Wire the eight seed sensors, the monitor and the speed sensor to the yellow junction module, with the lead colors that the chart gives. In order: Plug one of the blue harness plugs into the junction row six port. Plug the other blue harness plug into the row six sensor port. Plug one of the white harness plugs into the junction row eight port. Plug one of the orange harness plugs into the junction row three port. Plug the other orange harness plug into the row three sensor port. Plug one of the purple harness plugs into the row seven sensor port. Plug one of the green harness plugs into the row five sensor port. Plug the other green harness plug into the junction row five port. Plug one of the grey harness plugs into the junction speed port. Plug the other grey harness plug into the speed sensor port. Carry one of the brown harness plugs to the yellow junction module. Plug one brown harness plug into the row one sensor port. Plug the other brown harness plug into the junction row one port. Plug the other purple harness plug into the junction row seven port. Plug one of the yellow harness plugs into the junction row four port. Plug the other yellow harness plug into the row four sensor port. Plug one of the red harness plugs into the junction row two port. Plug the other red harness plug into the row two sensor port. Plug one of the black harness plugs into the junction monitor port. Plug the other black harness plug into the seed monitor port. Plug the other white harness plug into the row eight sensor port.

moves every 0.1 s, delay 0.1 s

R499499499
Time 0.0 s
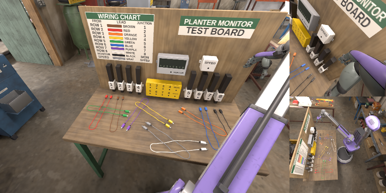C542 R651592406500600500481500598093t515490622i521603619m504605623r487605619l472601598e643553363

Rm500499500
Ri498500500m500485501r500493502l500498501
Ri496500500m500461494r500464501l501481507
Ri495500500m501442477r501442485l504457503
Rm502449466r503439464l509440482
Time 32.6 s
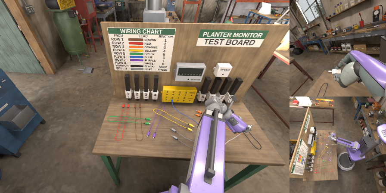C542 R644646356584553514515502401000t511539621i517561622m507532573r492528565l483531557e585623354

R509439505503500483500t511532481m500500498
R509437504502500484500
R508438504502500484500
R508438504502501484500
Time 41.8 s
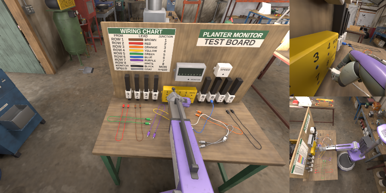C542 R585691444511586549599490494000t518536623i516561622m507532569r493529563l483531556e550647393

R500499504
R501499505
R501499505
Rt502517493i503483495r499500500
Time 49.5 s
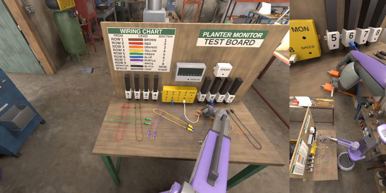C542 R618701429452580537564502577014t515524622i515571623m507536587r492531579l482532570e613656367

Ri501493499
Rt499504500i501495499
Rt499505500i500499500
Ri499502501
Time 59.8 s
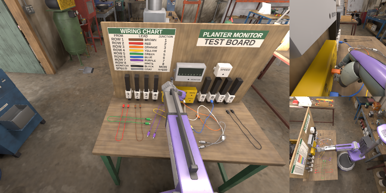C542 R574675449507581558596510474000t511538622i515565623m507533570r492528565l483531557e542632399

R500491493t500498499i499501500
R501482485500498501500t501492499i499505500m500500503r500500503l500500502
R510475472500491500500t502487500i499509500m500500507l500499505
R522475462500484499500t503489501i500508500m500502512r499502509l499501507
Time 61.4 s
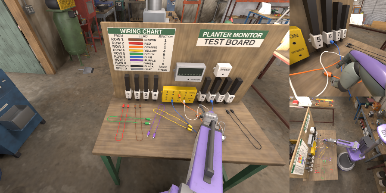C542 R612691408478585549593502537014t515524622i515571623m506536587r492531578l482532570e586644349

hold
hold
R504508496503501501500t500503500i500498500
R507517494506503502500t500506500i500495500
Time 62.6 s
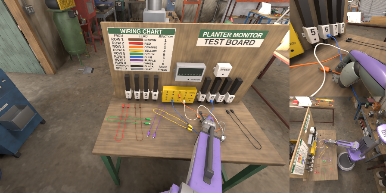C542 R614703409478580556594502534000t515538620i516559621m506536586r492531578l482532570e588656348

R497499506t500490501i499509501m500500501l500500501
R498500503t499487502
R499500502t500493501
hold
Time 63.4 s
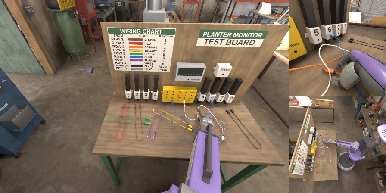C542 R612703413478580556594502534009t515527622i515567622m506536587r491531578l481532571e587656351

R497500509
R496499509
hold
R499499502
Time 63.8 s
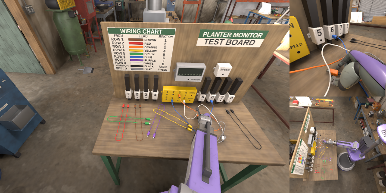C542 R611703417478580556594502534009t515527622i515567622m506536587r492531578l481532571e586656355

hold
hold
R500500500500499500500t500502500i500503500
R500500501500497500500t500505500i500500501
R500500501
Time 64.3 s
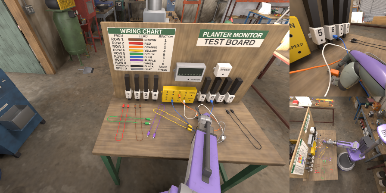C542 R611703417477580556594502535009t515528622i515568622m506536587r492531578l481532571e586656355

Rt500505500
Rt500504500i500496500
Rt499504500i500495499
Rt499504500i500495499
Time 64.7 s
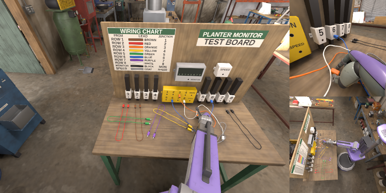C542 R611703417477580555593502536002t516534622i515566623m506536587r492531578l481532571e587656355

hold
Rt500505498i500499500
Rt502518492i503485496m500499497r500499496l501500497
Rt504530484i505471489m500498496l502499496
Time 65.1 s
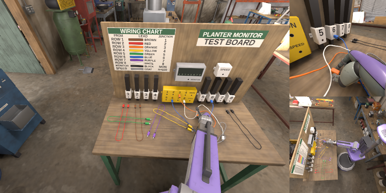C542 R611703417476580555593502536000t515538621i516564622m506536586r492531577l482532570e587656355

Rt503525487i504474491m500498496r500499496
Rt502515493i502484495m501498496r500499496l502500496
Rt502513495i500486496m501498496r500499496l502500496
Ri497486496m501498496r500499496
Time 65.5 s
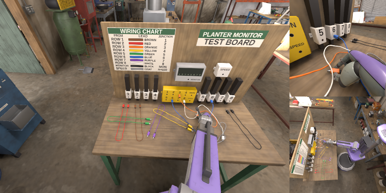C542 R611703417477580555593502536000t514539620i519563623m506534583r492530573l483531565e587656355

Rm500498496r500499496l501499496
Rm500499496r500499496l500499496
Rm500499496r500499496
Rm500499496r500499496l500500498
R501499497m500499496r500500496l501501498
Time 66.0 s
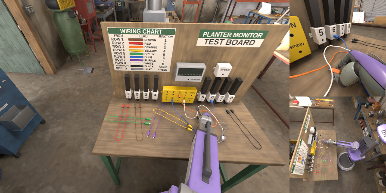C542 R611703417477580555593502536000t514538621i516563622m507533579r492529568l483530560e587656355

R503498491m500499496
R505497487m500499496r500500497l500501499
R506495485
R506490486m500500497r499500497
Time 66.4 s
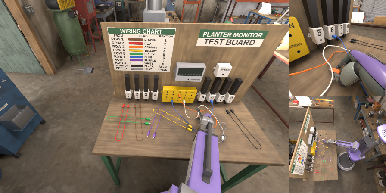C542 R612702414476580555593502536000t515538621i516563622m507532574r492528565l483531557e588655351

R504484488
R503479492
R502475495m500501498
R499476499
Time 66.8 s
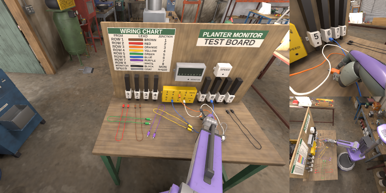C542 R614697410476580555593502536000t515539621i516562622m507532572r492528564l483531556e589651348

R495480503
R489474509
R481460515499500499500t501515494i502484496
R475450520
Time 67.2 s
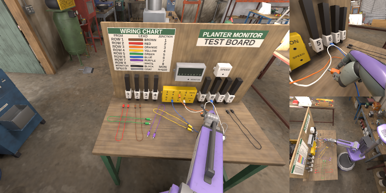C542 R612687411477580555593502536000t515540621i516562622m507533570r492528564l483531556e587643349

R473448521499500499500t502518492i503481494
R467455520500501499500t504522489i504478493
R457465518501503498500t505525486i505475491
R447480515501506498500t505528484i504472488
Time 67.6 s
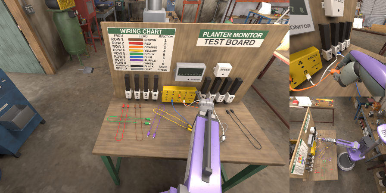C542 R598665420479581554594501535000t514540621i518560622m507533570r492528564l483531556e572624357

R441492513501508498500t507531481i504469486
R438499511501509499500
R438502510501509499500t508530482
R439502510501509498500t509529482
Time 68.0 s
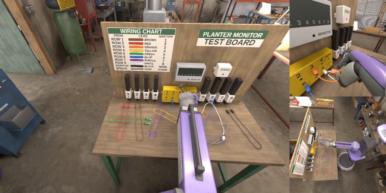C542 R577662425487581557597498525000t512541620i517560622m507533570r492528564l483531556e554623362

R439502511501509498500
R438502511501510499500
R438502510501510499500
R439502510500509499500
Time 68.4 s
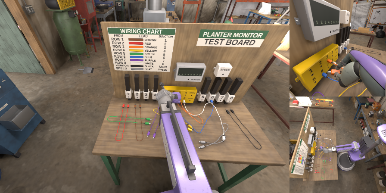C542 R552662430498581559599495511000t512541620i517561622m507533570r492528564l483531556e529624369

R438502511500509498500
R439506511500508498500t511529483
R441511511500507499500
R448523512500505500500
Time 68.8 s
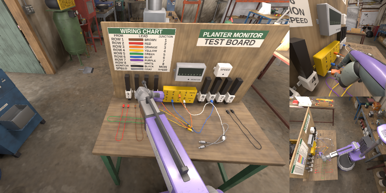C542 R527664434509580560600491497000t512541620i517561622m507533570r492528564l483531556e503627378

R457537512499502500500
R470545516
R481548523500499500500
R491537523
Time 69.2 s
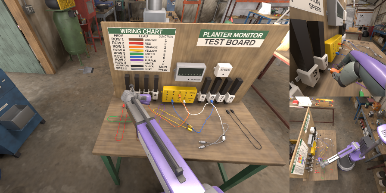C542 R508677440513580559599490493000t518540621i516561622m507533570r492528564l483531556e485639387

R498518517
R501503509t502531481i506468486
Rt500527485i505472489
Rt498520491i503480494m500499499l501500500
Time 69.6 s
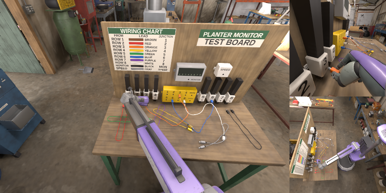C542 R506688448512580559599490493000t520539621i516562622m507533570r492528564l483531556e482648394

Rt498513495i502487497l501500499
Rl501500500
Rt499515494
Rt500516493
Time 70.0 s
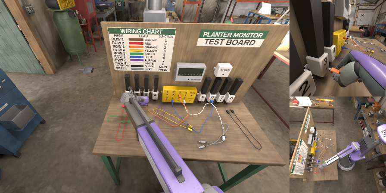C542 R506687448512580559599490493000t517537622i516562622m507532569r492528563l483531556e482647394

R502498499
hold
hold
hold
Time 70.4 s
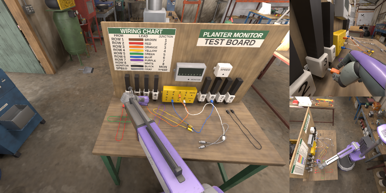C542 R506687448512580559599490493000t516538622i516562622m507532569r492528563l483531556e483647394

R501500500499500500500
R500500500498500500500
R500500502
R501499503
R502499504
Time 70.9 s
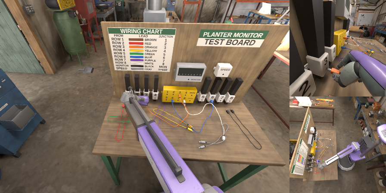C542 R506688448512581558599490493000t516538622i516562622m507532569r492528563l483531556e482647395

R501499504
R501499505
R501499505
Rt502517492i502485496m500501501l501500501
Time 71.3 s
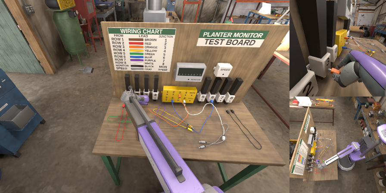C542 R506688450512581558599490493000t515538621i516562622m507532569r492528563l483531556e482647397

Rt504520490i503480494
Rt505523489i504476492
Rt506525487i505472490
Rt507529484i506466486
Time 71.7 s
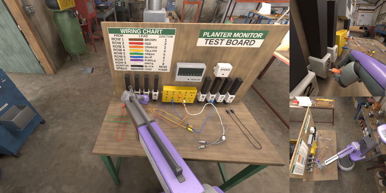C542 R506688451512581558599490493000t513540620i515564622m507533570r492528563l483531556e482647398

R500499498t508530482i507465485
R500499494
R500499492
R500499492t505524487i505473490m500500499
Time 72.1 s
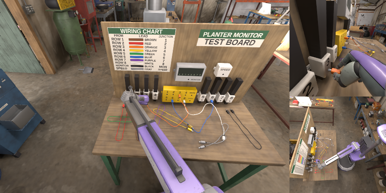C542 R506688449512581558599490493000t514540621i516563622m507533570r492528563l483531556e482647397

R501499495t503516493i503482495m500499499l501500500
Rt503513494i502486496
hold
R501499499i502485496l500500501
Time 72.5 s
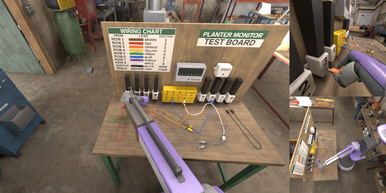C542 R506688448512581558599490493000t515539621i516563622m507532569r492528563l483531556e482647395

hold
hold
R502500500
R502500501
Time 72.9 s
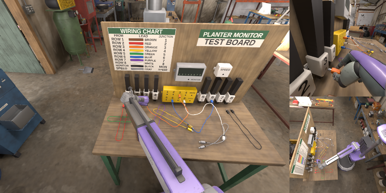C542 R506688447512581558599490493000t515539620i515564622m507532569r492528563l482531556e482647395

R502500502
R502499503
R501499504t502513495l501500501
R501499504
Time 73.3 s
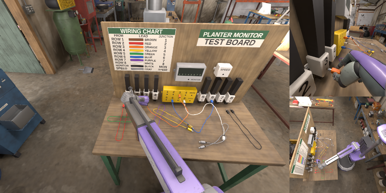C542 R506688449512581558599490493000t515539620i515564622m507532569r492528563l482531556e483648396

R501499505
R502499505
R501499503
Rt503517493i503481495m500501501
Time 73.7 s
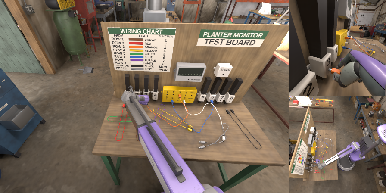C542 R506688451512581558599490493000t514539621i516564622m507532569r492528563l483531556e483648398

Rt504520491i504477493
Rt505523489i505473491
Rt506527485i506468487
R500499501500503500500t506530483i507465485
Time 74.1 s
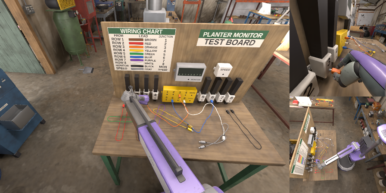C542 R506688451512581558599490493000t514540620i515563622m507533570r492528563l483531556e483648398

R498498501500507500500
R497498502500510500500t506530482
R497498502500510500500
R498499503500508500500
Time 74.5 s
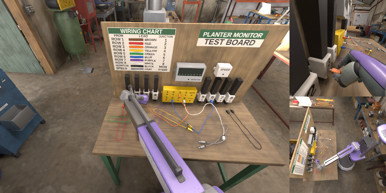C542 R506688451517581556598490485000t514540621i516563622m507533570r492528563l483531556e480648401

R499499504500506500500
R500499505500504501500
R501499506501504503500
R501499506501504505500
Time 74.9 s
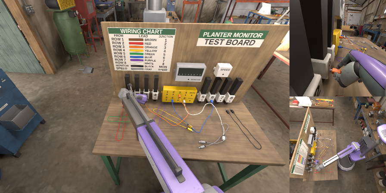C542 R505688452522581554596490475000t513541620i516564622m507533570r492528563l483531556e477647407

R502499506501503506500t508528484
R502500507501502507500
R502500507501502508500
R502500507501501509500
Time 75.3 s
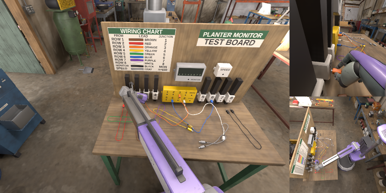C542 R505687453519582554596498471000t511542619i515564622m507533570r492528563l483531556e479645409

R502500507502500509500
R501500507502500507500t512527485
hold
hold
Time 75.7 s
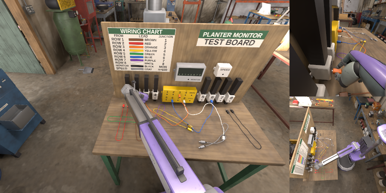C542 R505687454511583555595509469000t510542619i515564622m507533570r492528563l483531556e482642410

hold
R501500501t511523488i506469489
R502500499t505510496i502487497r500500499
Rt499500500i500501500r500500501l500500501
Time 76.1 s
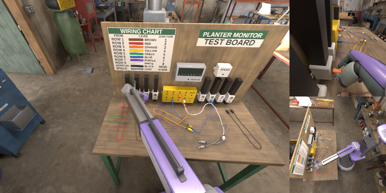C542 R505687454510583555595510469000t511541620i515564622m507533570r492528563l483531556e483642409

Rr499500500l499500500
Rt500500499i500501500r500500499l500500499
R501498498t501499499r500500499l501500500
R501490493t501498500i500502500l501500500
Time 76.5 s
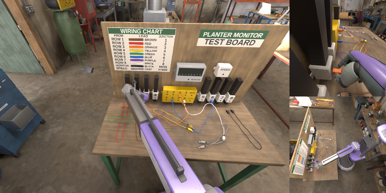C542 R506687454510583556595510469000t510540620i515567623m507533570r491528564l482531556e483642409

R500480485t502492501i500506500m500500503r500500503l501500503
R499467473t503486502i500509500m500500506r500501506l500500504
R499458463t503488502i499506500m499502511l500500506
R499453457i499501500m499502507r499502509l500501509
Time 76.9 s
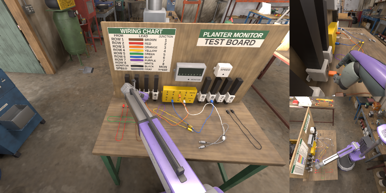C542 R505680448509583556595510469005t512532621i516572623m507533573r492528566l483531558e483635403

R499457458t502497500m500501503l500500505
R499472473t501499500i500497500m500501503r500502506
R501490490i500497500m500501503r500501503l500500505
Rr500501503l500501506
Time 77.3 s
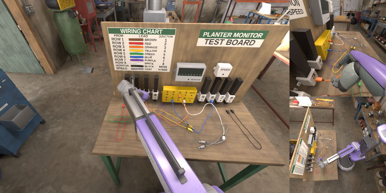C542 R504664433509582556595510470014t515525621i515573623m507534580r491530575l482531565e483621388

R501500500m500501503
Rm500501503l500501502
Rl500501501
Rm500501502 B500498500
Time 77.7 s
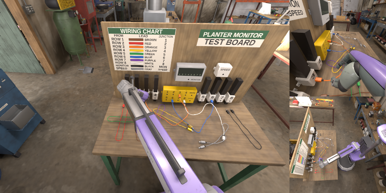C542 R504664433510583556595510469014t514525622i515571623m507536585r491532579l482532570e483621388

Rm500500502 B499490500
B497478500
B495466500
B494455501
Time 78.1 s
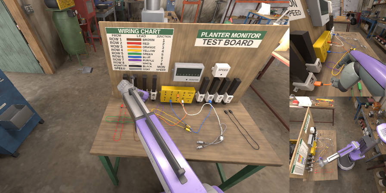C542 R505664433510583556595510469014t514525622i515571623m507536587r491532579l482532570e484621388

B493448501
B492441501
B491436500
B491434500
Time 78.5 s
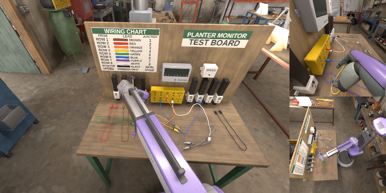C542 R505664433510583556595510469014t514525622i515571623m507536587r491532579l482532570e484621388

B492435501
B492437501
B492442501
B493449501
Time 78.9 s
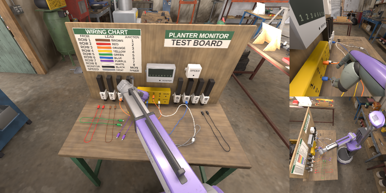C542 R504664433510583556595510469014t514525622i515571623m507536587r491532579l482532570e479621387

B494457500
B496468500
B497480500
hold
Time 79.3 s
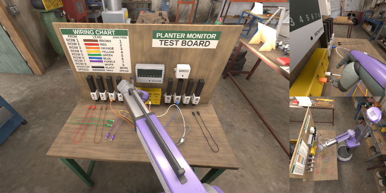C542 R504664433509583556595510469014t514525622i515571623m507536587r491532579l482532570e481621388

hold
hold
hold
hold
